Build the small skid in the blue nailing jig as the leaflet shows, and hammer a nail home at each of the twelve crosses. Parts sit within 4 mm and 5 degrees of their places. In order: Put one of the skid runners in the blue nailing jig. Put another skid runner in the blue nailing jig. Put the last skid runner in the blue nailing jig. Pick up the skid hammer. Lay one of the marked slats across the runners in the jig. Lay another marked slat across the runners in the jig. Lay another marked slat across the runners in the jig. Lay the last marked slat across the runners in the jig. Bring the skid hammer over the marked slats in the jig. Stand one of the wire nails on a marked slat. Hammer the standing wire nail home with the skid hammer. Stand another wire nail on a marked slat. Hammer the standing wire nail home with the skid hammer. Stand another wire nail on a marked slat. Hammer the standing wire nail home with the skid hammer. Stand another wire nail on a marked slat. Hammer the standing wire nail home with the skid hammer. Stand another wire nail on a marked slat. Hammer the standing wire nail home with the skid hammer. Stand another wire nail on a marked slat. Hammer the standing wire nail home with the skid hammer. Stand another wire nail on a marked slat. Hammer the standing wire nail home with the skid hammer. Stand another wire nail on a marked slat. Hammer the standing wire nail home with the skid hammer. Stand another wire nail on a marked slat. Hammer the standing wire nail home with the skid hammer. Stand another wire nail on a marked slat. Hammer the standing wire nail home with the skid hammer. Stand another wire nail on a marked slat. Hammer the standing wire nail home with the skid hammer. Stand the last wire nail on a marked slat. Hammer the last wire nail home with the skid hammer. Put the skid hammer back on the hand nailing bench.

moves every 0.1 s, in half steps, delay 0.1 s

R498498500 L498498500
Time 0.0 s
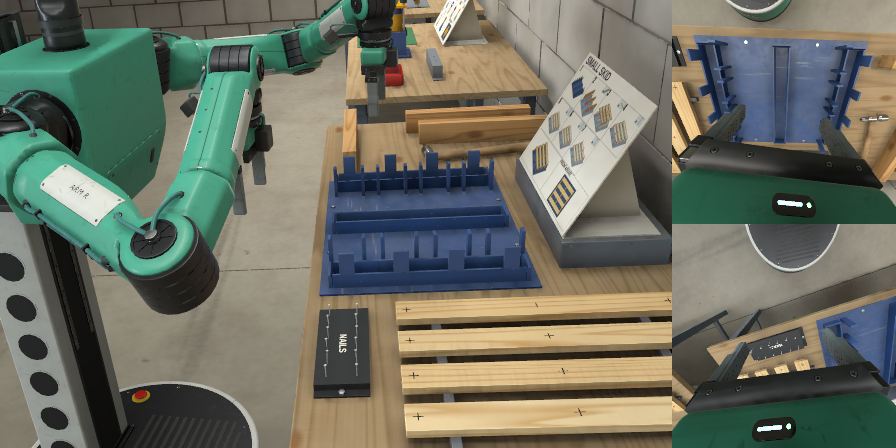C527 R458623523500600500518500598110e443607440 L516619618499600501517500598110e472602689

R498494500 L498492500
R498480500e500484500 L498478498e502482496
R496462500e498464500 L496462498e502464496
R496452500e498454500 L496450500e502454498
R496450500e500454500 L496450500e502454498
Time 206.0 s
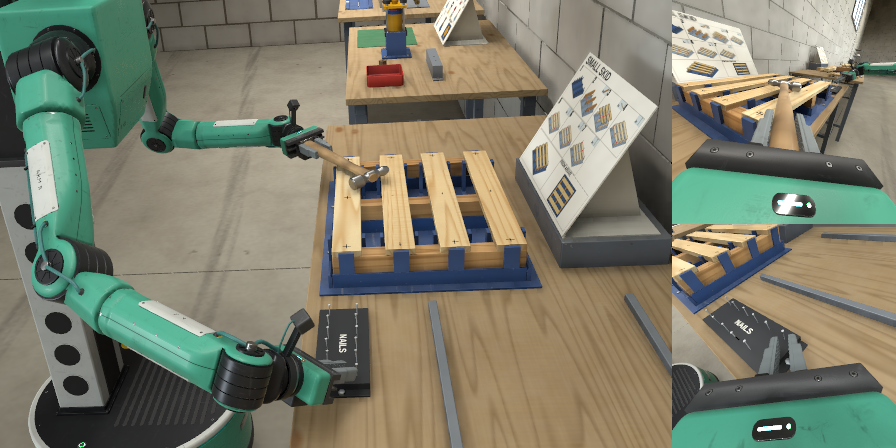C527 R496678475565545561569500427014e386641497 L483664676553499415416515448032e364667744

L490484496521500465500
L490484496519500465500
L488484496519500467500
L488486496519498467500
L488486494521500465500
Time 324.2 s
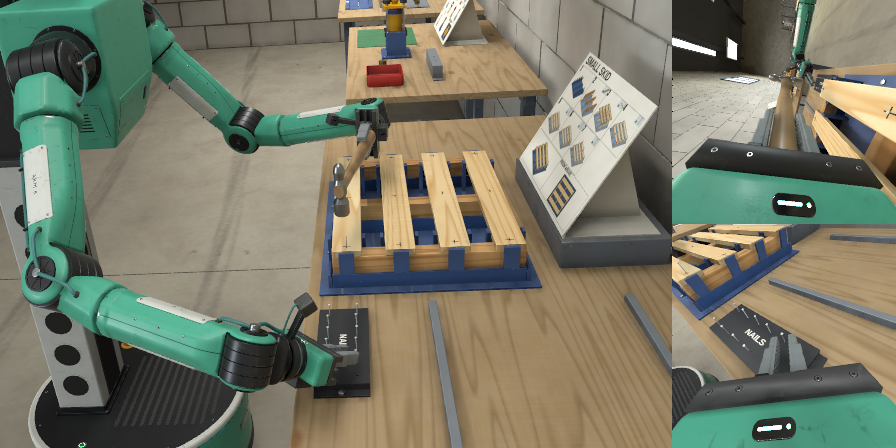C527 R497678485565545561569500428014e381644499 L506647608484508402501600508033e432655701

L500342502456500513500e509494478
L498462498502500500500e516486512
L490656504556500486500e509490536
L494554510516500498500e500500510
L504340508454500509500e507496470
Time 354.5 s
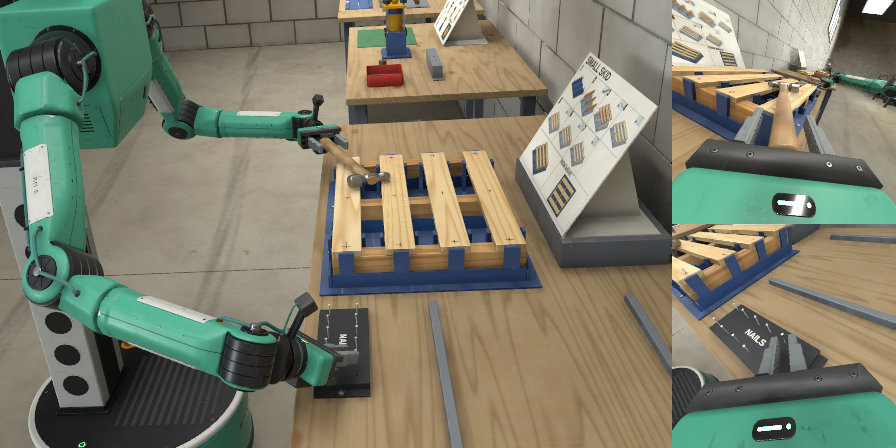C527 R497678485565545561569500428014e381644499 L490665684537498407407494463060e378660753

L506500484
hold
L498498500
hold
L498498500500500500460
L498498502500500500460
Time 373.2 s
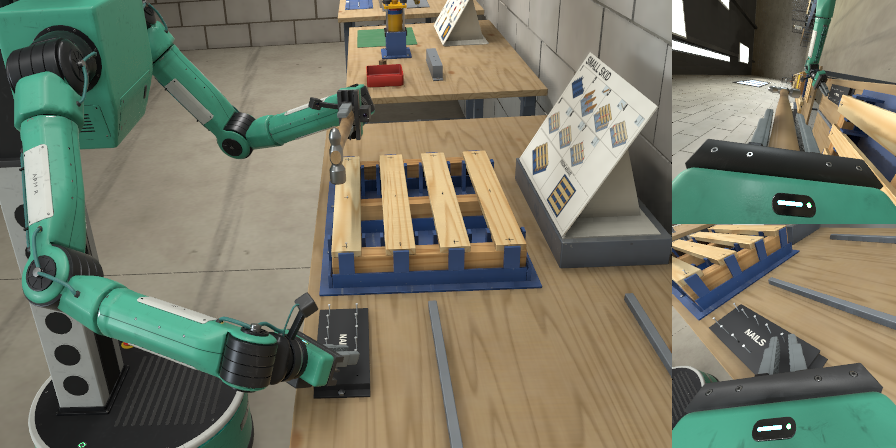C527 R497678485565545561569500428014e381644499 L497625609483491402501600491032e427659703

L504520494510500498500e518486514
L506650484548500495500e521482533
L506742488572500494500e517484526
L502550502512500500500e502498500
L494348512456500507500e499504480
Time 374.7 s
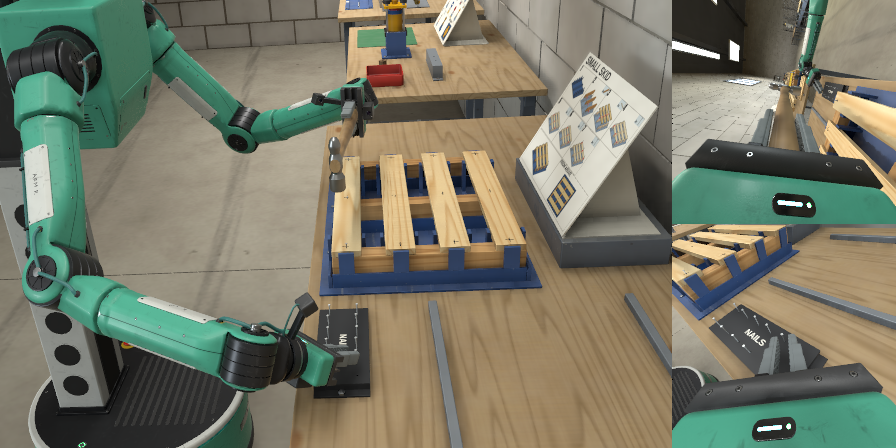C527 R497678485565545561569500428014e381644499 L499625608483498401501600498032e430656705

L506520502500500500500
L508650492542500495500
L504740488570500492500
L500550502510500500500
L496350512458500507500
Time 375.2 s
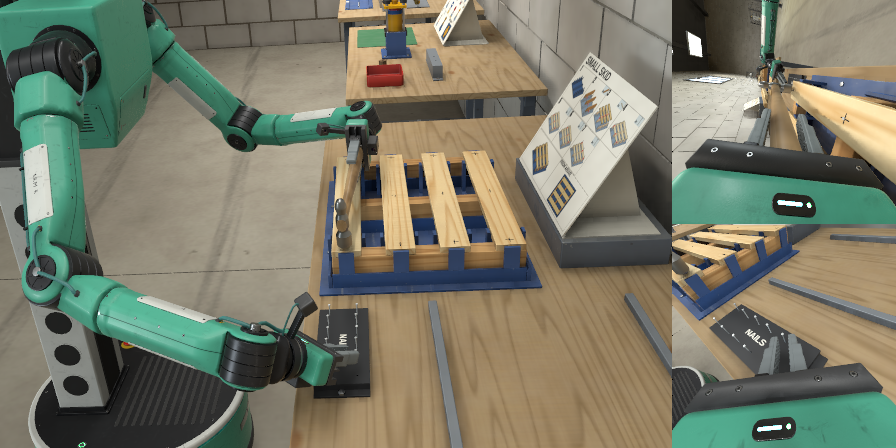C527 R497678485565545561569500428014e381644499 L500653607483520404504598520042e430655706

L498466502504500500500e518484512
L498654492558500492500e523478527
L500552506516498500500e506496512
L500342516454500505500e502502482
L498468504500500500500e512492500
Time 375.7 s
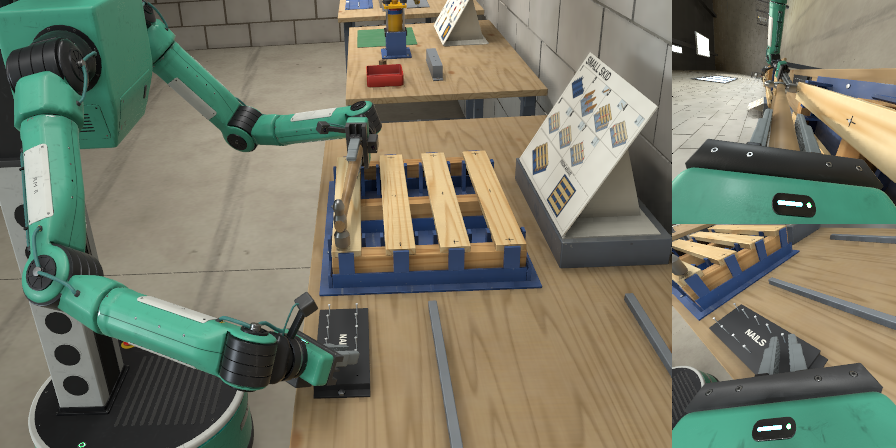C527 R497678485565545561569500428014e381644499 L501643607484512402502599511034e430655707

L498656492554500493500e514486514
L500552504514500500500e502498504
L501316520444500508500e499502476
L499312522454500505500e505498478
L494410512480500501500e506498486
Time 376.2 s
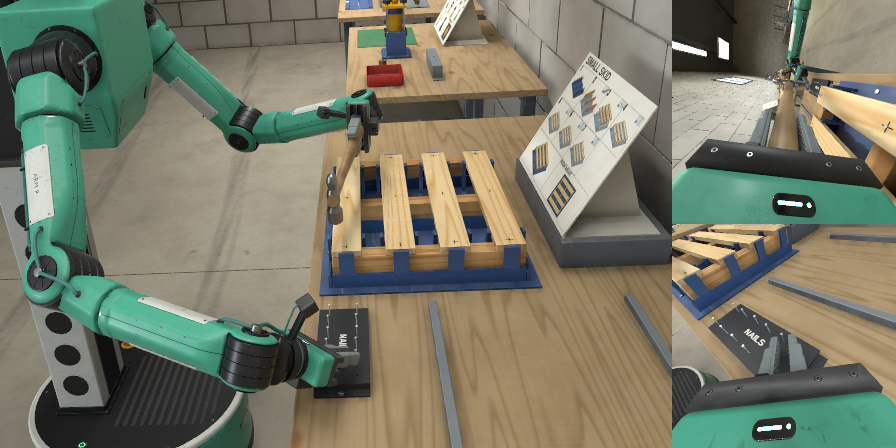C527 R497678485565545561569500428014e381644499 L501629608483500401500600500032e431655705

hold
hold
hold
L498492502492500500500
L504492500490500502500
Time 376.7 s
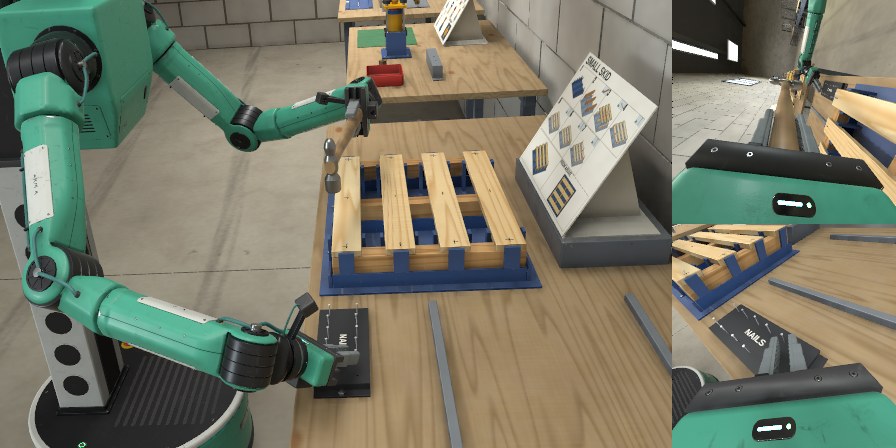C527 R497678485565545561569500428014e381645499 L501625609483499401501600499032e432654705

L518494496490500504500
L522578487518498500500
L510728482566498488500
L498672494550500491500
L496404512466500507500
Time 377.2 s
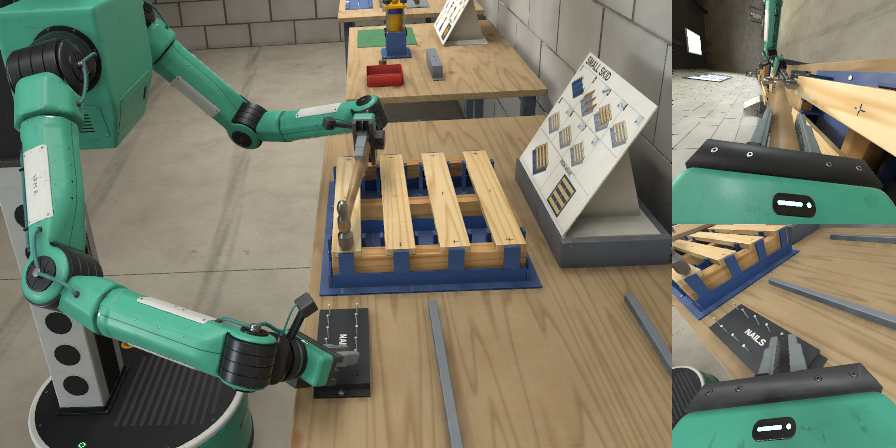C527 R497678485565545561569500427014e381645499 L504652606484524404505597524042e434653705

L498374512464500507500
L494592500536500493500e515486520
L494638498544500493500e511488524
L502406514470500505500e506496494
L500292518440500512500e507498476
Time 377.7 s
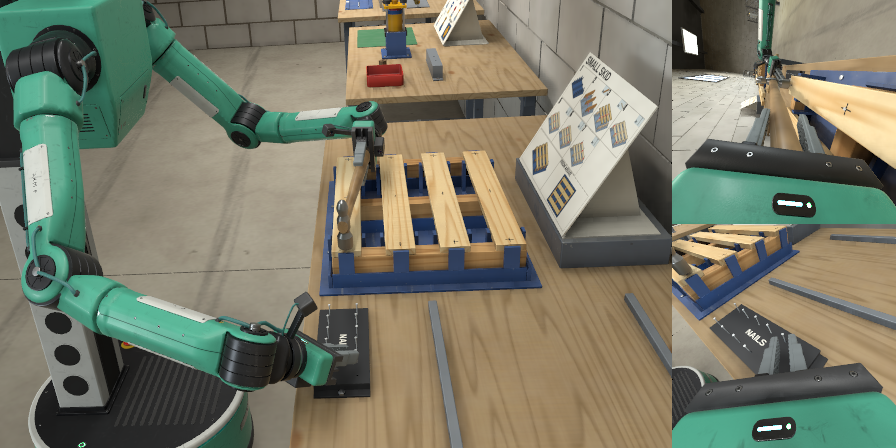C527 R497678485565545561569500428014e381644499 L504649606484518403503598518035e433653705

L496358516464500505500e510494482
L496456510486500500500e504498488
L498494504e504500492
Le502500492
hold
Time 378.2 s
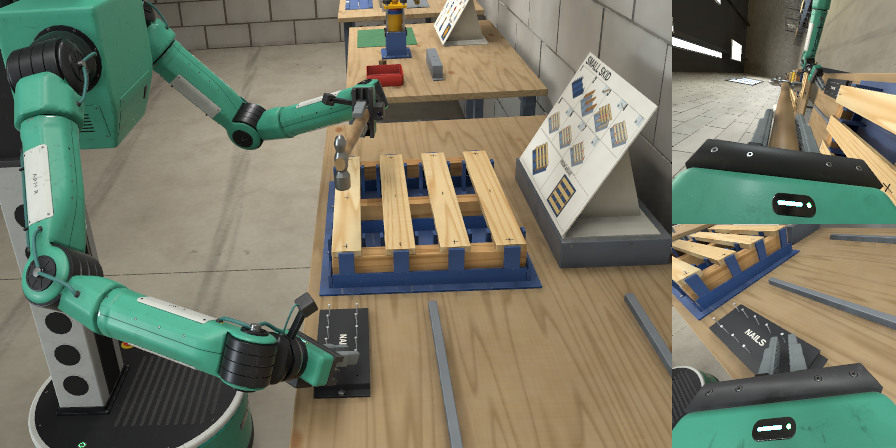C527 R497678485565545561569500428014e381644499 L505625608483497401499600497032e434653703

hold
L492494502
L492520500500500500500
L494650490542500493500
L496742488570500488500
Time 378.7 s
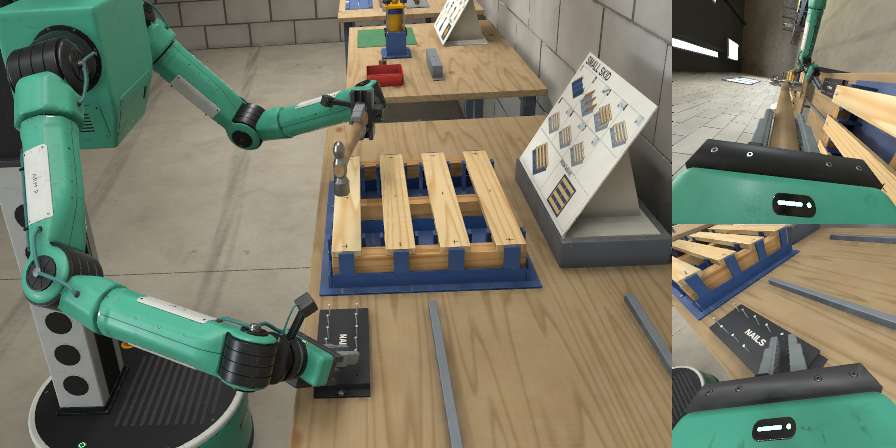C527 R497678485565545561569500428014e381644499 L504630608484503401501600503032e434653704

L498554502514500498500
L498346516456500509500
L498464504502500500500
L496656494556500488500
L498554504518500500500e508492516
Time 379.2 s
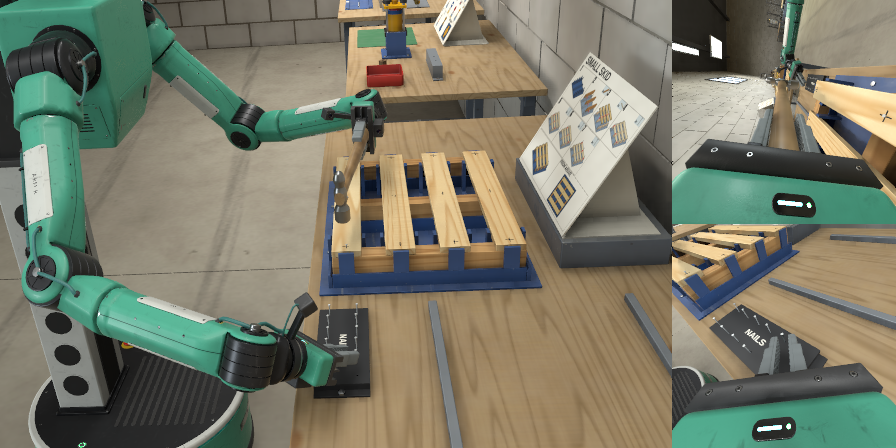C527 R497678485565545561569500427014e381644499 L503646606483517403503599517032e433653704

L501318520446500511500e508496490
L499312520450500509500e510494482
L496412512478500501500e508494486
Le502500494
L500494504496500500500
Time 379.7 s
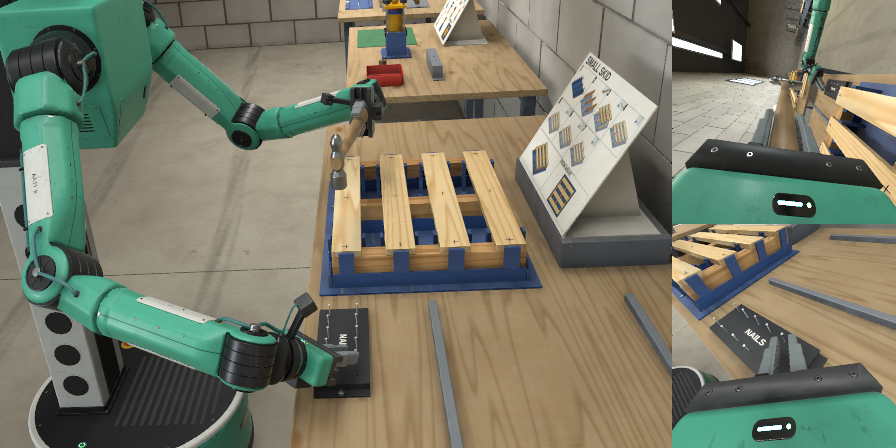C527 R497678485565545561569500428014e381644499 L504625609483497401500600497032e433653704

hold
L500494502
L502518502500500500500
L500648492542500493500
L496740488570500488500
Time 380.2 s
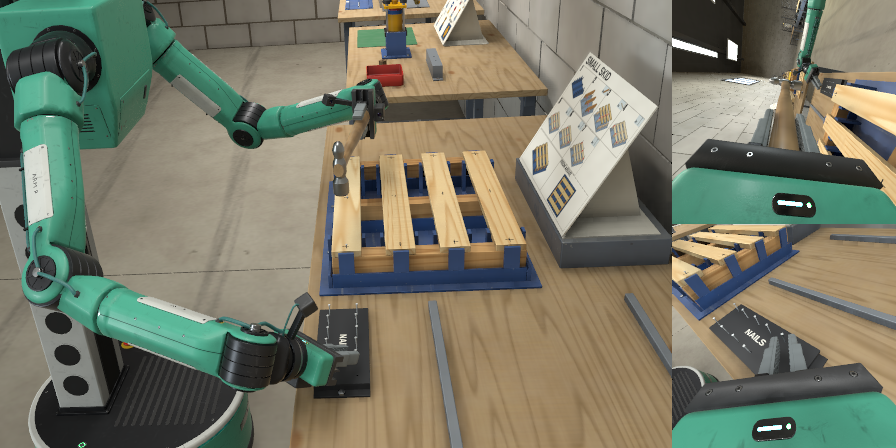C527 R497678485565545561569500428014e381644499 L505630609483504401501600503032e434652704

L496552502512500498500
L496348514456500509500
L498466504500500500500
L494654494554500489500
L496552504516500500500e506494516
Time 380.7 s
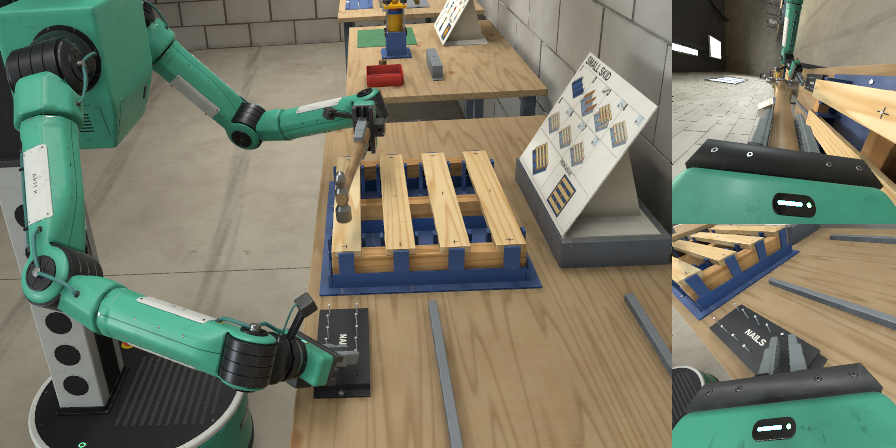C527 R497678485565545561569500427014e381644499 L504646608483518403503598517033e434653704

L502316518452500509500e510494488
L501312520456500507500e512492482
L494408510478500503500
hold
hold
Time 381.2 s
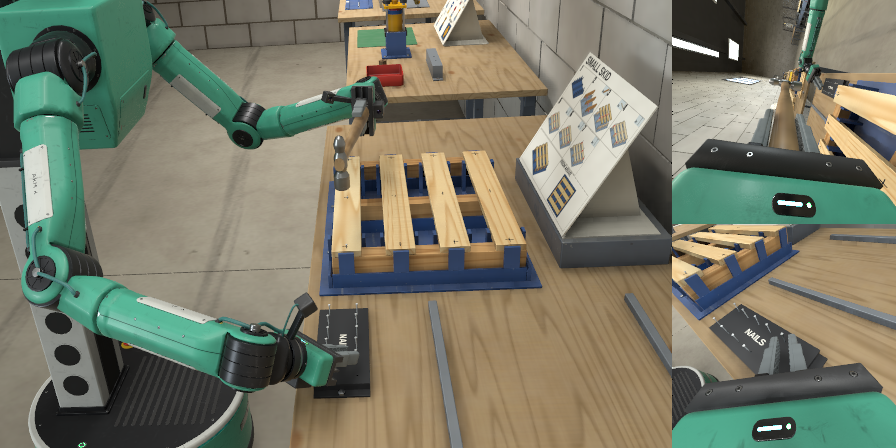C527 R497678485565545561569500428014e381644499 L505625610484499401499600499032e434653704

L498494504494500500500
hold
L496494500
L494494494492500502500
L492578484516500498500
L493728478564500488500
